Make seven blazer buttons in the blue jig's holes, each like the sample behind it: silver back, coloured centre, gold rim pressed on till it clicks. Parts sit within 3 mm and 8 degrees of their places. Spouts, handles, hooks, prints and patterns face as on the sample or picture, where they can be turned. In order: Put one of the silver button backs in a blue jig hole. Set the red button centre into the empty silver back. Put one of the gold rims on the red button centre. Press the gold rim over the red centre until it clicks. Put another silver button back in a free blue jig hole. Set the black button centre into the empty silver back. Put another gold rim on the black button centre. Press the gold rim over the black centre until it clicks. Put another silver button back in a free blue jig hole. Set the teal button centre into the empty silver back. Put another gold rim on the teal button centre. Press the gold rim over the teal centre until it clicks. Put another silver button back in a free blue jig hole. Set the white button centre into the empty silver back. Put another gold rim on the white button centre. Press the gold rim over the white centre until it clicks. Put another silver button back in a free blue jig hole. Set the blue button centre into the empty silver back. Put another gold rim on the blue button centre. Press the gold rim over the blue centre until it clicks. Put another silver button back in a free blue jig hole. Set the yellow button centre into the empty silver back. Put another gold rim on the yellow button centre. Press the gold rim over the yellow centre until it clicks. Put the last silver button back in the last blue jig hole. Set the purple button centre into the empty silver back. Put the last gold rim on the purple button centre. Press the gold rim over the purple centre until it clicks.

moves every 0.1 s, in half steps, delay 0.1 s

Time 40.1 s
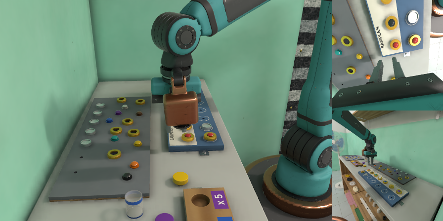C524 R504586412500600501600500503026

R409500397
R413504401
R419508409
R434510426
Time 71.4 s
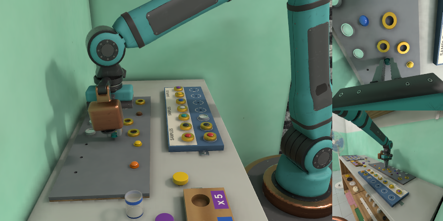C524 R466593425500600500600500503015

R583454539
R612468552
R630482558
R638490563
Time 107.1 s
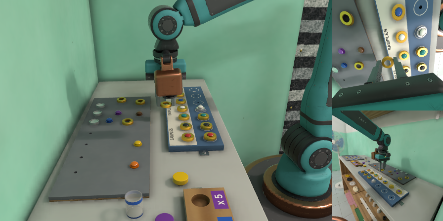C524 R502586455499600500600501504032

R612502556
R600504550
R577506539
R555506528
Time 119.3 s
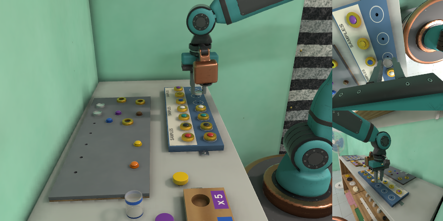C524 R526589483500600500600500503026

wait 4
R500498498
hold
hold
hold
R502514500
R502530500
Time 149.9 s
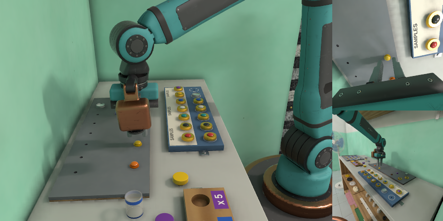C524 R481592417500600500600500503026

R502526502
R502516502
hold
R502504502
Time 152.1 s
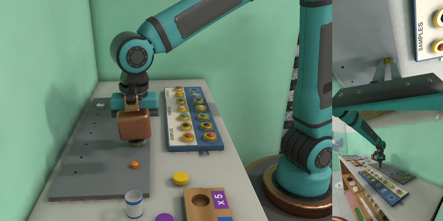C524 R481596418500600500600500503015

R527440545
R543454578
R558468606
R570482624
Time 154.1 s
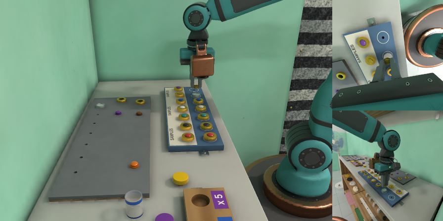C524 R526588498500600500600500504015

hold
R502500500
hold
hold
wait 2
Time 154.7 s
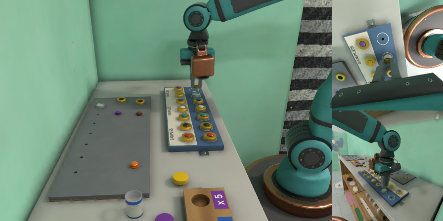C524 R526589498500600500600500503015

R500498498
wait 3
R502512498
R502524496
R504532496
R502528496
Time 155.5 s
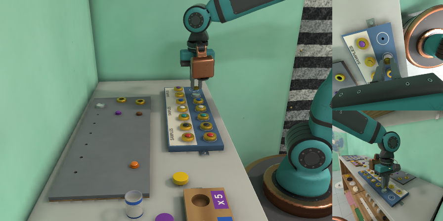C524 R526590498500600500600500503015

R502522498
R502516498
R502508500
hold
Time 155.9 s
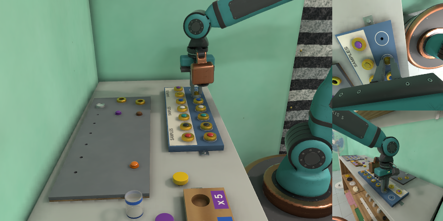C524 R526595497500600500600500503015

hold
R502500500500500500511
hold
hold
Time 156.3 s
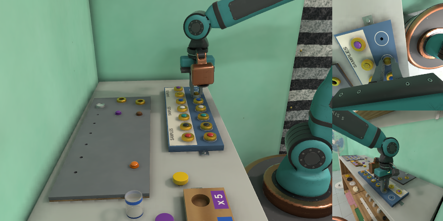C524 R526595497500600500600500503026

hold
R502490500
R502472500
R490458498
R470452493
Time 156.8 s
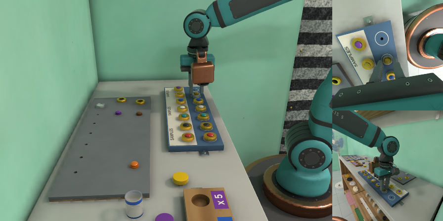C524 R526593497500600500600500503026

R441460484
R409470477
R387480472500500500517
R375490470
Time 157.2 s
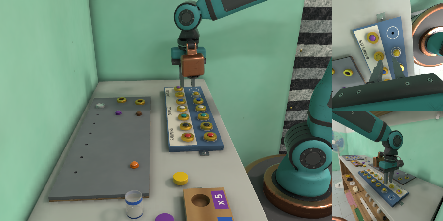C524 R516587495500600500600500503030

R373496468
R371500468
R375504468
R385508472
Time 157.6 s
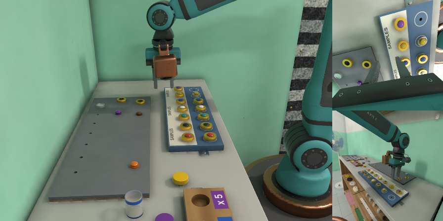C524 R495586490501600500600499504043

R405512475
R431514482
R454510488
hold
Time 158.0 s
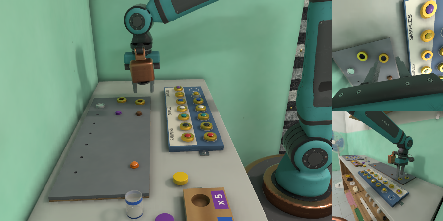C524 R480588486501600500600499503043

hold
hold
hold
R500518500
R498536500
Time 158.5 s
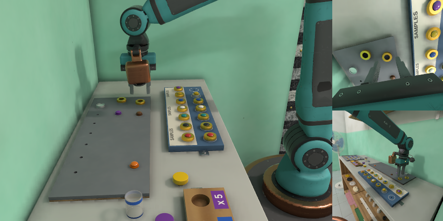C524 R478589486500600500600500504043

R498544500
R498538500
R500528500
R502518500
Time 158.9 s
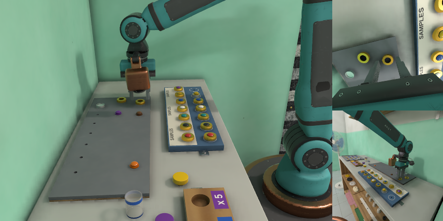C524 R477595486500600500600500504043

R502510500
hold
hold
R502498500500500500460
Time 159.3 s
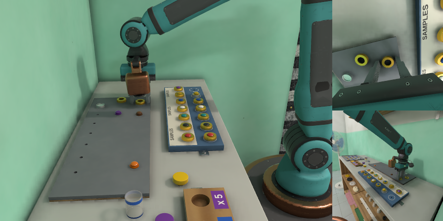C524 R477598486500600500600500504043

R502498500500500500460
R502498500500500500465
hold
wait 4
R502474500
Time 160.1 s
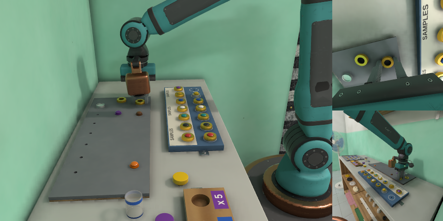C524 R477598486500600500600500504032

R504452502
R522438505
R546440512
R579454519
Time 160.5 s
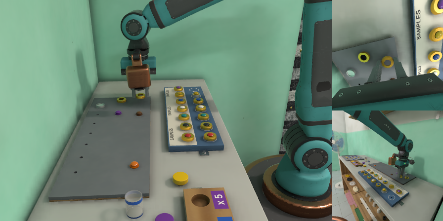C524 R479591486500600500600500504032

R607468526
R625484529
R633492531
R635498531
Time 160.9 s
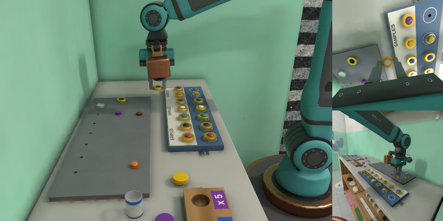C524 R495586490500600500600500504032

R633500533
R625502531
R611504526
R587506519
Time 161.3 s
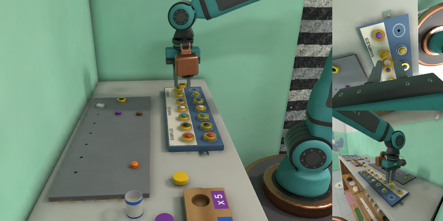C524 R516587495500600500600500504032

R562508514
R536506507
R518502505500500500500
hold
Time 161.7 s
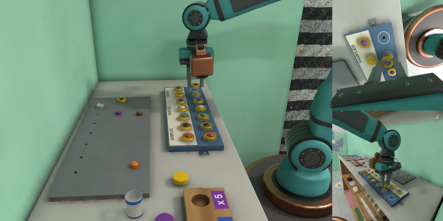C524 R525588498500600500600500504032

hold
hold
R502514498
R502530498
R502538498
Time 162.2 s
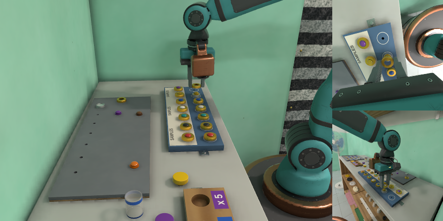C524 R526588498500600500600500504032

R502534498
R502526500
R502518500
R502510500
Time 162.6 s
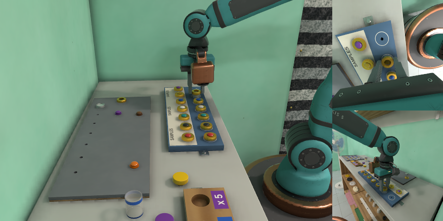C524 R526594497500600500600500504032

hold
hold
R502500500500500500510
R502500500500500500509
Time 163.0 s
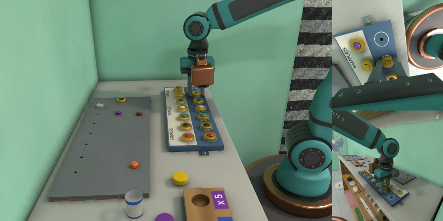C524 R526596498500600500600500504032

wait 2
R502496498
R502484498
R500472500
R500474500
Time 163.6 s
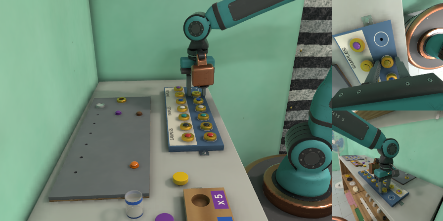C524 R526595497500600500600500504041

hold
R502494500
hold
R502498502500500500481
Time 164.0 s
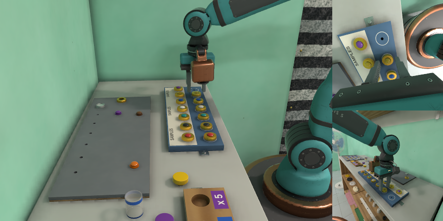C524 R526592498500600500600500504041

hold
hold
hold
R502502498
R502512498
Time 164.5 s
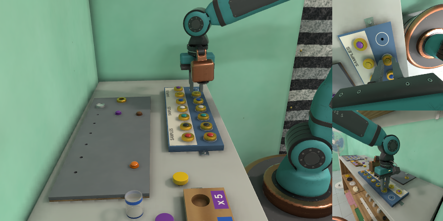C524 R526592498500600500600500504022

R502524498
R502534500
R502534500
R502536500
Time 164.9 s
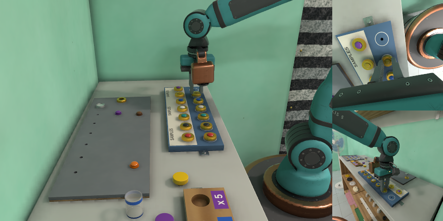C524 R526594498500600500600500504022

R502534500
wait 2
R502500500
R498468500
R482452495
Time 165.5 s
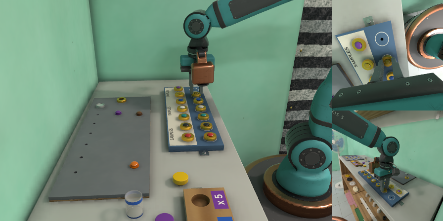C524 R526594498500600500600500504022

R458444489
R427458481
R397474476500500500515
R379486472
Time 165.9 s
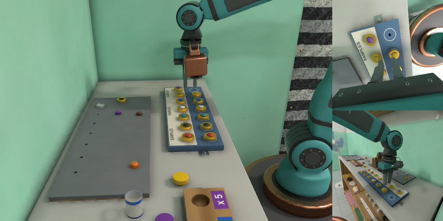C524 R518587496500600500600500504022

R371494470
R369496467
R369498467
R369498468
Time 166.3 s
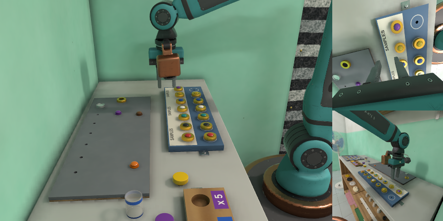C524 R498586491501600500600499503037

R369498467
R369498468
R369498469
R369500470
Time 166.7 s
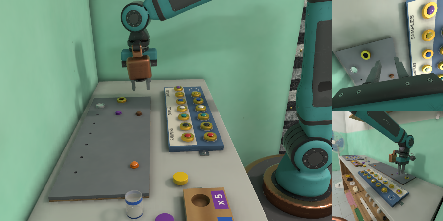C524 R476586486501600500600499503037

R371502470
R379506470
R393510472
R417514479
